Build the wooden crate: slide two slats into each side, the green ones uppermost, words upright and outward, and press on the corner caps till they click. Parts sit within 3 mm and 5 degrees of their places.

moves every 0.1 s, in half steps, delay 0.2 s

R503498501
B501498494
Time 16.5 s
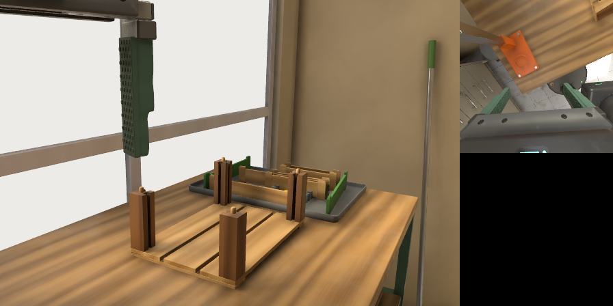C512 R472514306500600500580500559110e554412309

B504492480
B508485462
B512479448
B513476440
B513476440
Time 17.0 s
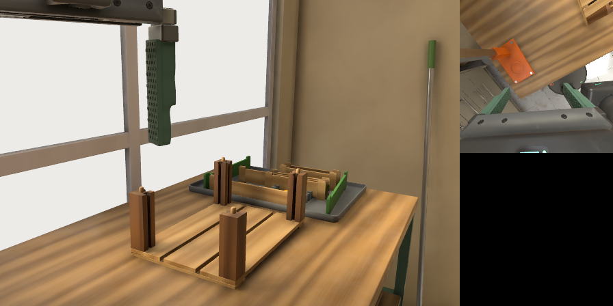C512 R476514323500600500586500551110e558412318

B511479447
B508485462
B504493480
hold
R499500496
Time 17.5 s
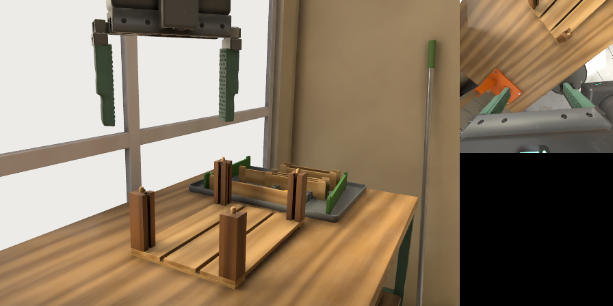C512 R486514352500600500593500536110e565412333

hold
hold
hold
R509500514500498500460
R516502531500496500460
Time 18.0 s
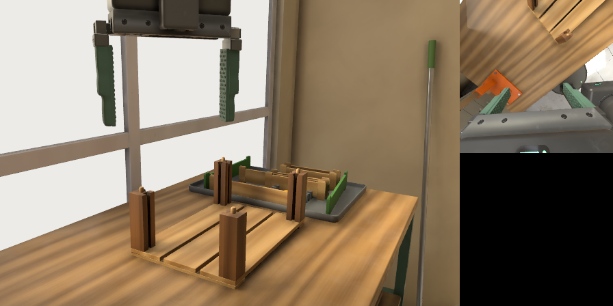C512 R485514352500600500593500536110e565412333

R530504556500494500460
R539506578500492500500
R545510593500490500460
R549510598500488500460
R552510599500488500460
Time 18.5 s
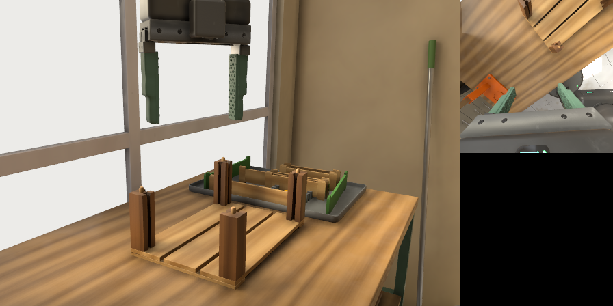C512 R493516368500600500591500542069e567412337

R552508599502488499473
R550508600502490499500
R550510600502490499500
R550510600500488500500
R550510600500488500500
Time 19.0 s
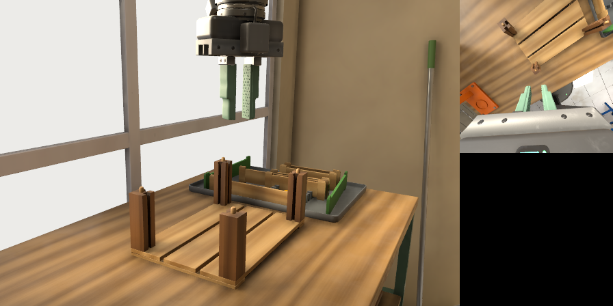C512 R506519394500600499586500552021e568412346

R550510600502488499500
R550510600502488499500
R549508598502488499500
R549508598502490499500
R549508598502490499500
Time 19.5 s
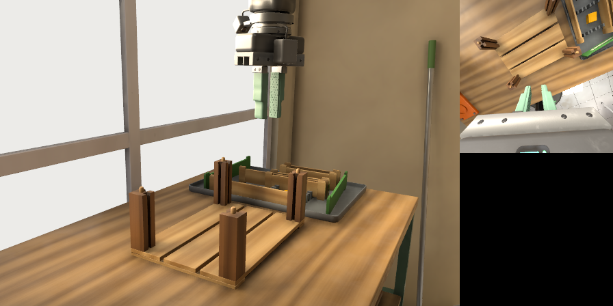C512 R520522424500600499579500562021e566415358

R550510600502488499500
R550510600500488500500
R549510598500488500500
R549508596502488499500
R549508596502488499500
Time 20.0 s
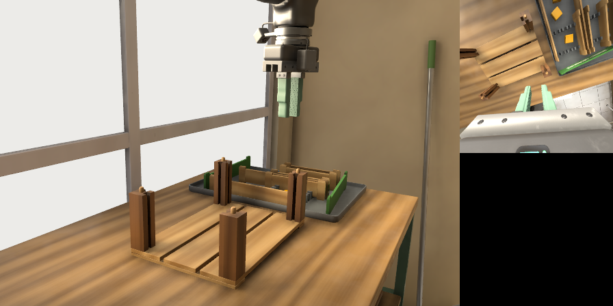C512 R532524448500600499572501569021e565421374

R551508597502490499500
R549510598503490501500
R549510598501488502500
R549510598500488500500
R549510598502488499500
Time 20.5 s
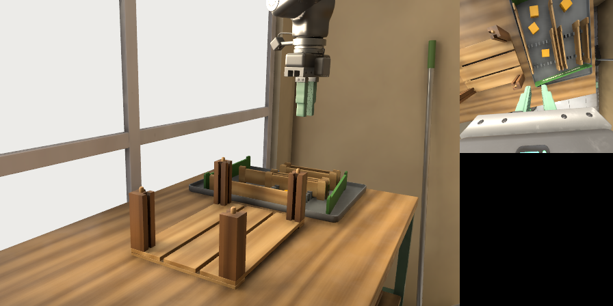C512 R545527475499600499564501577021e567431393

R549510596502488499500
R548512594502490499500
R545520593500490500500
R543536585500490500500
R537552572502492499500
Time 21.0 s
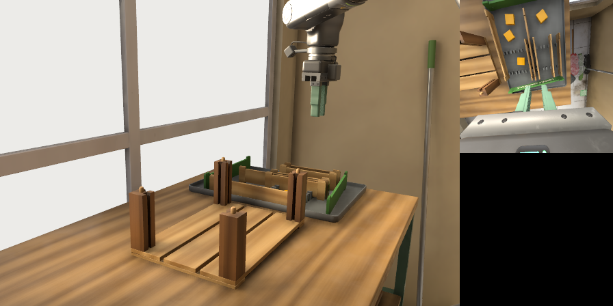C512 R557531501500600499556501583021e569448412

R523556547502494499500
R512552526
R505540509
R503526501
hold
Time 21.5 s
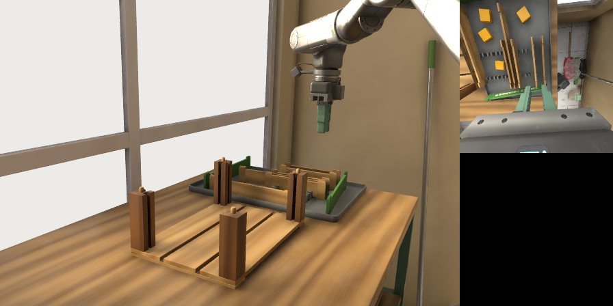C512 R563545513500600499552501585021e571463423

R499502498
hold
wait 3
R501496496
hold
R499496496
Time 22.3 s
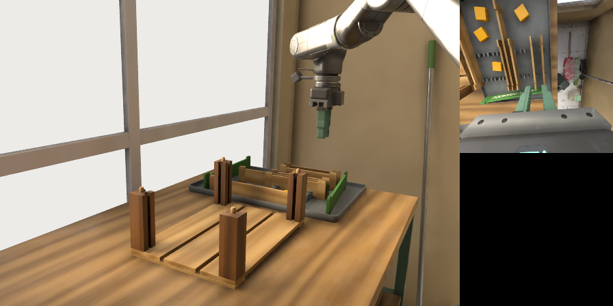C512 R563546513500600500552500585021e571464423

hold
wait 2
R497510499
R492526500
R482552503
R476572505
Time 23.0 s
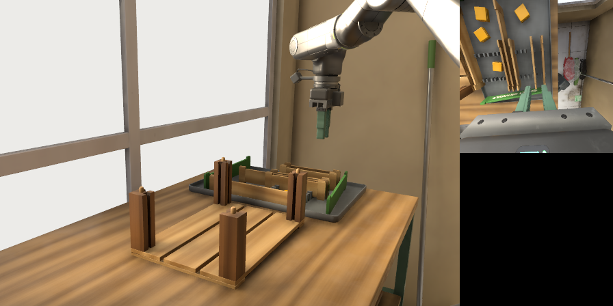C512 R562549513500600500552500585021e570465424

R473584508
R476582510
R481572508503500501500
R489556504
R492536502
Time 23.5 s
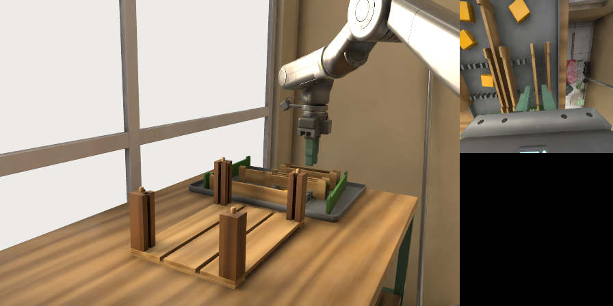C512 R556569516500600500552500585021e566478429

R496522499
R499508498
hold
hold
R499498498500500500479
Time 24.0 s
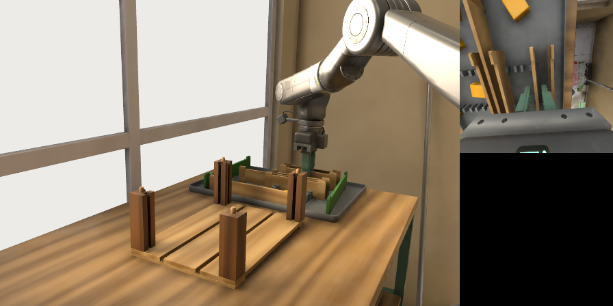C512 R555575516500600500552500585021e565482430

hold
hold
hold
hold
hold
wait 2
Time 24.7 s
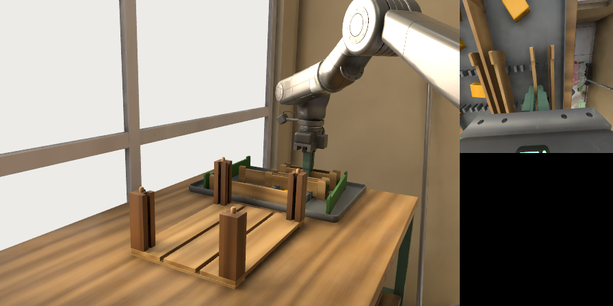C512 R555575516500600500552500585005e565482430

R501482497
R499464498
R499438496
R495418491
R486404475
R474404458
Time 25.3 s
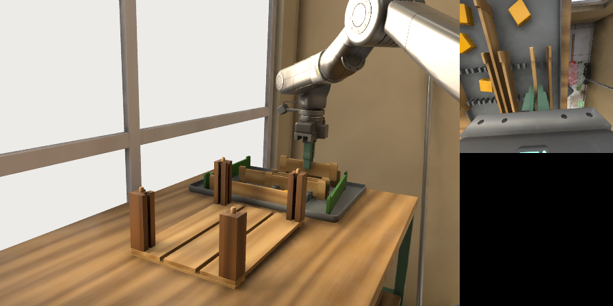C512 R555564515500600500552500585005e566475428

R461420435
R450442419
R442466407
R441482403498498501500
R440490401
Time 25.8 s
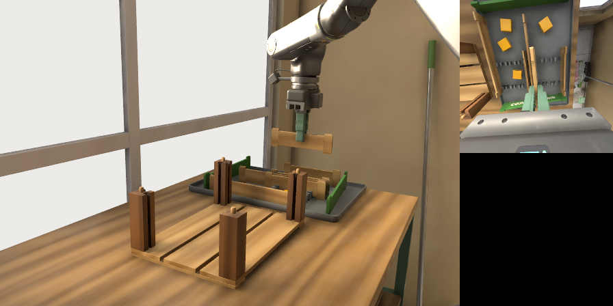C512 R544546498500600501552500585005e562453413

R440492401
R440492401
R440492401
R438490402
R438490402500498500500
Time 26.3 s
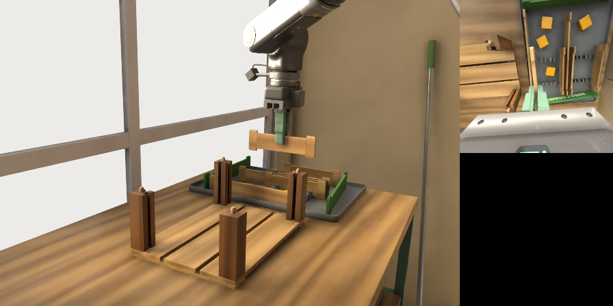C512 R527544472500600500551500586005e556439396

R440492401
R440492401
R440492401
R440492401
R440492401
